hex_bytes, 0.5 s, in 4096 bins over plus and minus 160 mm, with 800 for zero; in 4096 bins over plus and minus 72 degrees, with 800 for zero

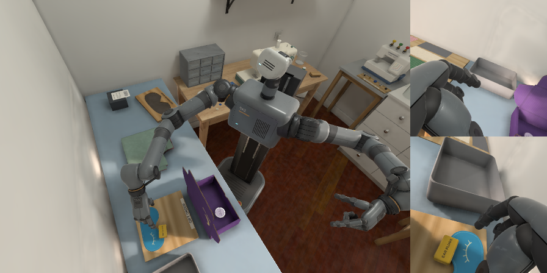R -172 908 284, 17 98 3, 10 1 -99, 55, tips 17 -3 124, 28 95 125, 6 44 75, -13 40 66. L 506 701 247, -71 60 36, 45 0 89, 71, tips 17 13 122, 29 -105 124, 6 -44 75, -13 -40 67. Base. Camera 1046, 5 78 62, 100 -6 0

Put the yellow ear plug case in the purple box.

8899ADA2680B7F07E86D280080080080080080080080080080080080080080080080080080043F800800800800800800800800800800800800800800800
